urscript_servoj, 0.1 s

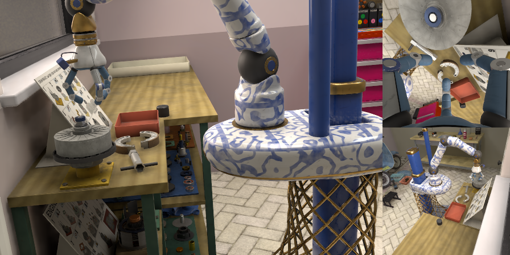R joints -30 23 -32 96 12 65 60, 515 43 985, 0 -1 -100, 43 -90 1, 55, tips 0 -36 136, 31 18 137, -31 18 137. Torso joints 479. Camera 325 1209 1225, -5 -96 -28, -99 8 -7
servoj([-0.5286, 0.3951, -0.5537, 1.6676, 0.2134, 1.1407, 1.0456])
rq_move(156)
set_thumb([0.000, -0.036, 0.136])
set_index([0.031, 0.018, 0.137])
set_middle([-0.031, 0.018, 0.137])
set_torso([0.479])

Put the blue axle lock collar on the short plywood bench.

servoj([-0.5921, 0.4794, -0.5292, 1.5533, 0.2471, 1.1749, 1.2169])
set_index([0.031, 0.017, 0.136])
